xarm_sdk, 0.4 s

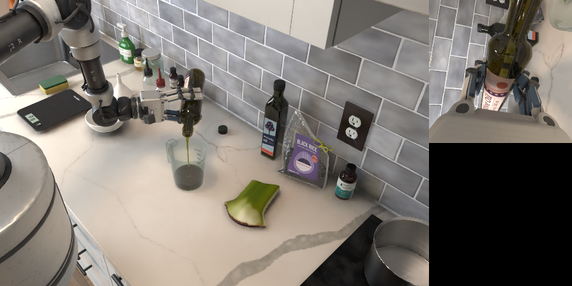R 630 -50 1086, 77 -64 -8, -4 8 -100, 60. Camera -92 -678 1738, 61 47 -64, 61 -79 0
arm.set_servo_cartesian([630.4, -49.7, 1085.8, -94.8, 2.4, -129.8])
arm.set_gripper_position(425)

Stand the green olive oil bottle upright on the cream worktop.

arm.set_servo_cartesian([630.7, -49.8, 1074.3, -96.2, -4.0, -129.8])
arm.set_gripper_position(352)
